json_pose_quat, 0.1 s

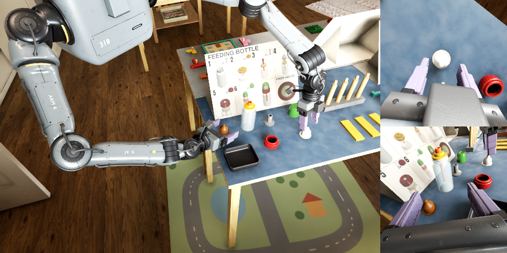R 416 134 870, 8 96 -26, 100 -8 0, 86. L 643 388 830, 19 -6 -98, -26 -97 1, 56. Base. Camera 815 -419 1592, -52 47 -72, 74 67 -9
{"right": {"position": [0.416, 0.134, 0.870], "rotation": [0.412, -0.584, -0.537, -0.448], "gripper": 0.086}, "left": {"position": [0.643, 0.388, 0.830], "rotation": [0.016, 0.987, -0.129, 0.098], "gripper": 0.056}, "base": [0.000, 0.000, 0.000]}

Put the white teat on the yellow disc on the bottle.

{"left": {"position": [0.645, 0.388, 0.827], "rotation": [0.014, 0.986, -0.130, 0.100]}}
